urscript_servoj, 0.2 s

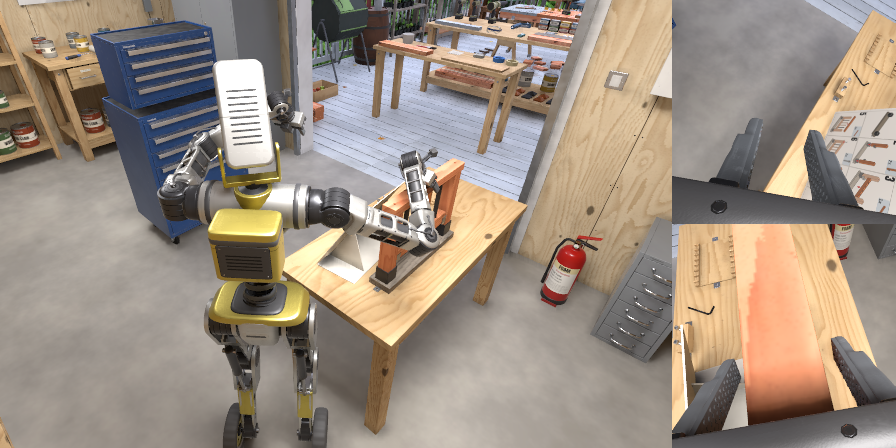R joints 10 61 13 107 -144 89 41, 457 -548 1067, 52 -42 -74, -63 -78 0, 80. L joints 92 6 -62 82 -127 92 -131, 560 -50 1220, 64 -20 -74, -30 -95 0, 38. Torso joints 468. Base. Camera -888 -257 1860, 80 3 -59, 5 -100 2
servoj([0.1792, 1.0691, 0.2264, 1.8611, -2.5101, 1.5481, 0.7157]) # right
rq_move(70) # right
servoj([1.6055, 0.0992, -1.0870, 1.4299, -2.2156, 1.6122, -2.2844]) # left
rq_move(168) # left
set_torso([0.468])
set_base([0.000, 0.000, 0.0000])

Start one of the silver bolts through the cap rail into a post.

servoj([0.1713, 1.0810, 0.2525, 1.9031, -2.4929, 1.5892, 0.7287]) # right
